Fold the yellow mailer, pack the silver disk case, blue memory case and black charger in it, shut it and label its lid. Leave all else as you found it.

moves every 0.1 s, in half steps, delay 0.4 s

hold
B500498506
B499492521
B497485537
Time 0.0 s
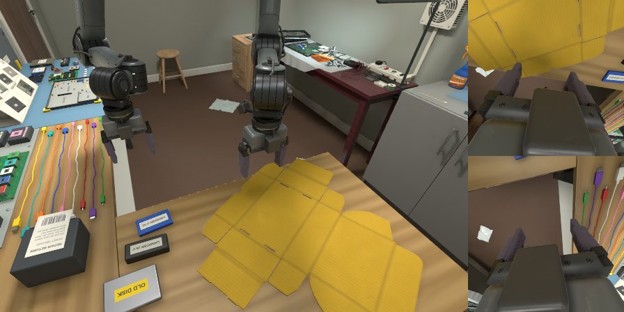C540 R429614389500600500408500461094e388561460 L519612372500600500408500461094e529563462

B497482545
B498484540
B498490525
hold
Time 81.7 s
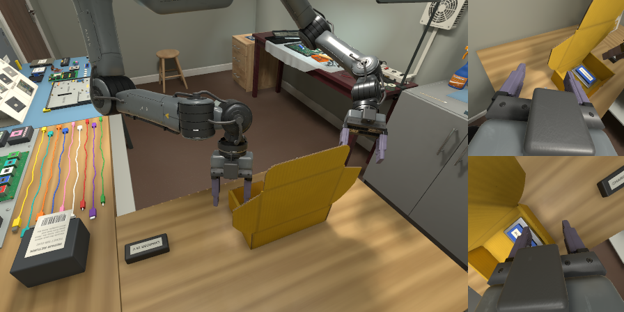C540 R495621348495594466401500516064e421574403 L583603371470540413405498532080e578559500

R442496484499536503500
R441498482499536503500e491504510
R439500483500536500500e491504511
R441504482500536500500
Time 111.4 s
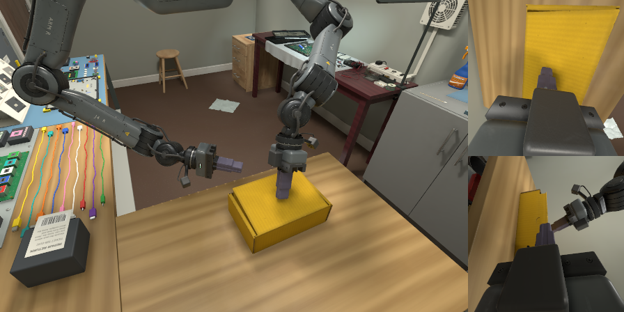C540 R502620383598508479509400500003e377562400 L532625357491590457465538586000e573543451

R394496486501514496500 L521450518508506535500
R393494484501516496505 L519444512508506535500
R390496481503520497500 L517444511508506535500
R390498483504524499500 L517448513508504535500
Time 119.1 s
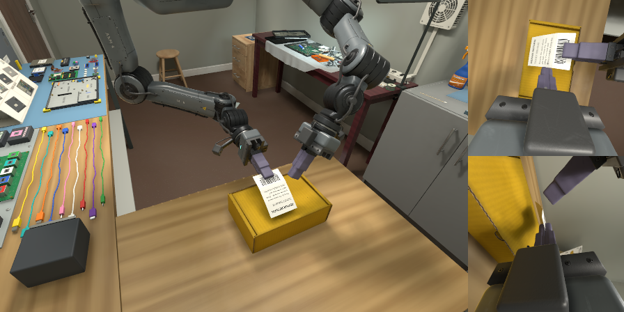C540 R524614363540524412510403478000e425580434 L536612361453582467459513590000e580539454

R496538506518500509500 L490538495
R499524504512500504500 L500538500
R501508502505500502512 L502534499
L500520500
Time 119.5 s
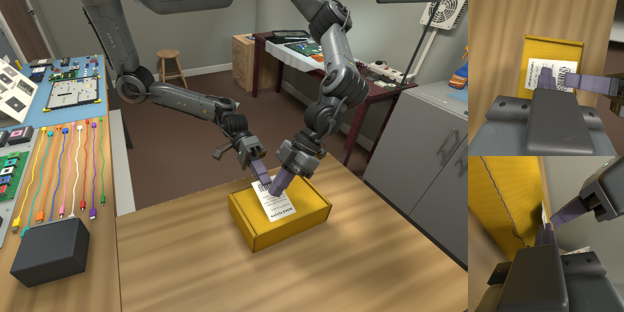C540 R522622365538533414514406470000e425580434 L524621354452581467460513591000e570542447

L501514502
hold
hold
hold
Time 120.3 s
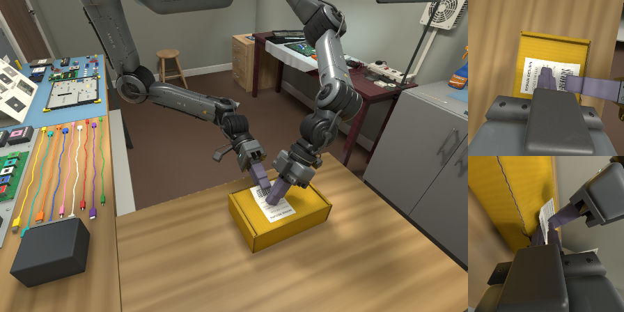C540 R522625365537539416516408465012e426579434 L524626354452581467460513591000e567544446

R419464530500500500540 L524492445
R408466498 L516508454
R406468479498500501540 L504520486
R411468474497500499533 L503518503
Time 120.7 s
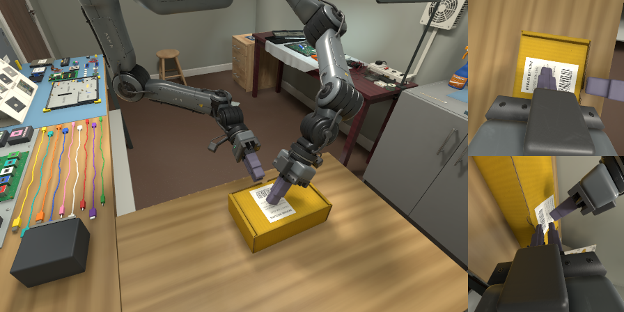C540 R515620375537540416516408464013e417580440 L526625352452582468460513591000e566542443

R411466469499500498539 L501510504
R410466465500500500500 L501498504
R416470470e416468465 L499488509
R452482483 L485488537
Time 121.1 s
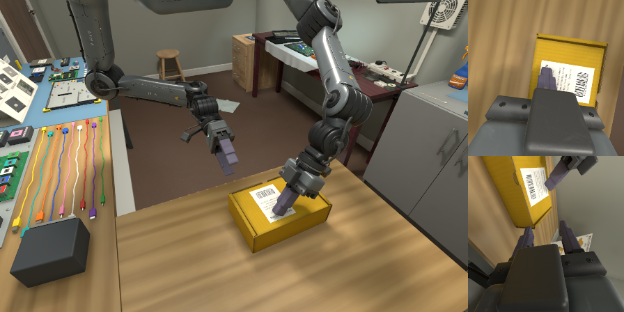C540 R495613373538539416516408464069e396577438 L527626346451581467460513591000e560539436

R487494492 L472494567e559530573
L468500585
R501500502 L466504579
L476516546
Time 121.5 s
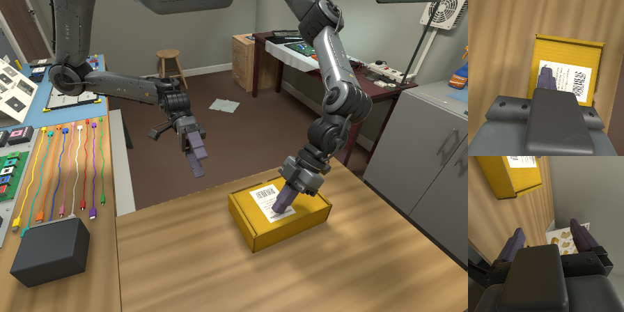C540 R478606366538539416516408464094e379571432 L526624349452581467460513591000e564541441

L492524513
L500518500
L500508500
L501498502
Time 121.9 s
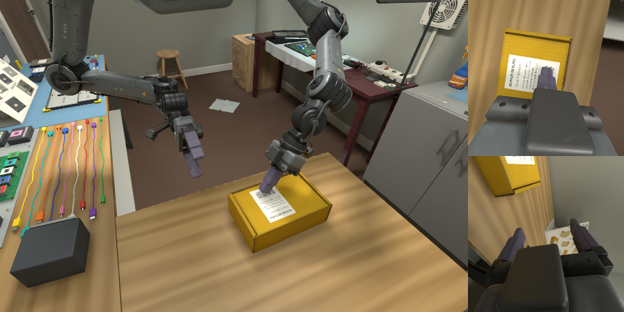C540 R478606367538539416516408464094e379571432 L520625364452582467460513591000e573546454

L501480504502500499519
L509448508
L522426514499500498538
L543436534
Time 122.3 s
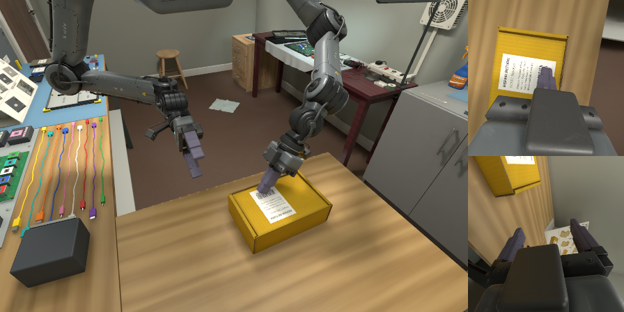C540 R478606366538539416516408464094e379571432 L519627364452581467460513591000e572548456

L560456551500500500540
R501502502 L569466561501500502534
L569468561501500502538
L569468561
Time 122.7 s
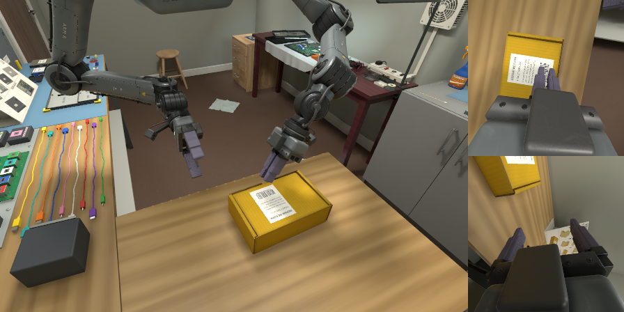C540 R478606366538539416516408465094e379571432 L524614369453582467460513591023e580544461

L569466561500502500528
L569468561e539462565
L565470554
L539480533
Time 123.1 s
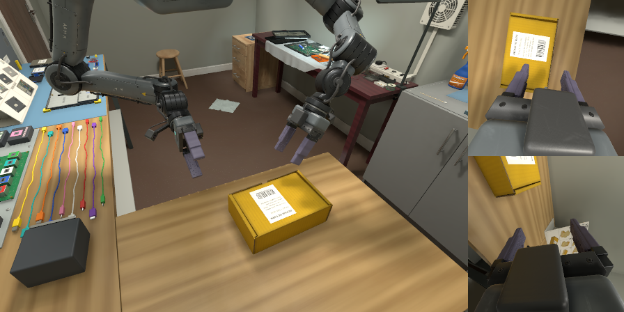C540 R478607367538539416516408464094e379571432 L538607381453582467459513590074e589540472

L510494511
hold
hold
hold
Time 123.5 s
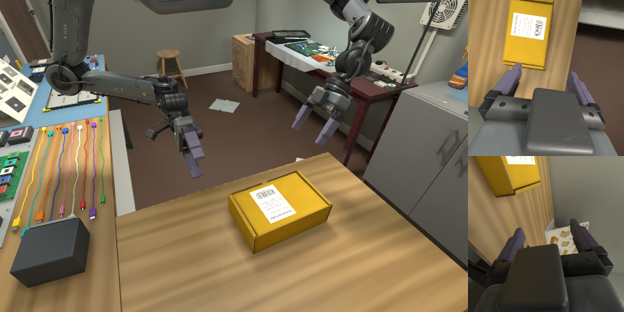C540 R478607367538539416516408464094e379571432 L553600394453582467460513591094e598532488

hold
hold
hold
hold
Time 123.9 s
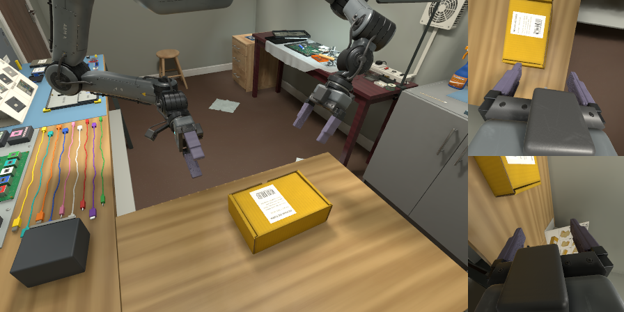C540 R478607367538539416516408464094e379571432 L553600394453582467460513591094e598532488

hold
hold
hold
hold
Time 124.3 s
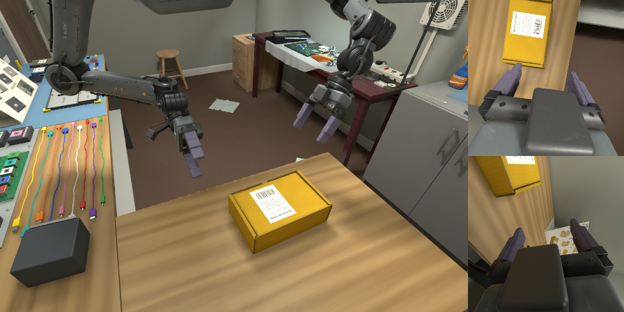C540 R478607367538539416516408464094e379571432 L553600394453582467460513591094e598532488

hold
hold
hold
hold
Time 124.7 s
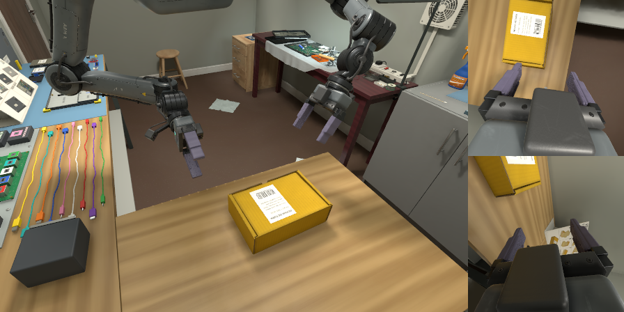C540 R478607367538539416516408464094e379571432 L553600394453582467460513591094e598532488

done
